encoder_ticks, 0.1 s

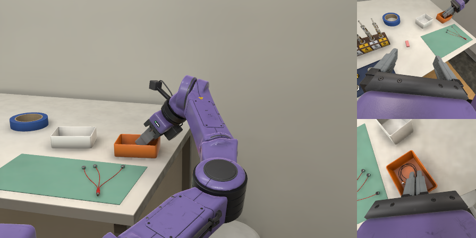R joints 102 42 94 57 98 89 -75, 681 -231 25, 30 63 -72, 90 -43 0, 7. L joints 99 84 120 114 94 79 -33, 480 268 155, 60 -60 -53, -72 -69 -4, 94. Torso joints 405. Camera -385 -396 440, 95 6 -31, 7 -100 0
3204,2529,3119,2699,3158,3062,1191,7,3179,3001,3416,3346,3123,2952,1678,94,405

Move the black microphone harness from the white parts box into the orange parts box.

3203,2530,3119,2702,3158,3061,1193,22,3179,3001,3417,3346,3123,2953,1678,94,405
